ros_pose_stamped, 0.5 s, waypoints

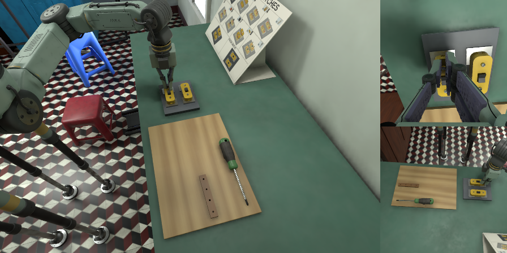R 617 210 56, 1 -1 -100, 100 3 1, 6. Camera 651 -358 552, 5 58 -81, 99 -11 -2
pose: {position: {x: 0.6173, y: 0.2100, z: 0.0558}, orientation: {x: 0.697, y: 0.717, z: -0.002, w: 0.006}}
gripper: {position: 0.0060}

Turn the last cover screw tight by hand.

pose: {position: {x: 0.6126, y: 0.2074, z: 0.0553}, orientation: {x: 0.324, y: 0.946, z: -0.003, w: 0.004}}
gripper: {position: 0.0210}
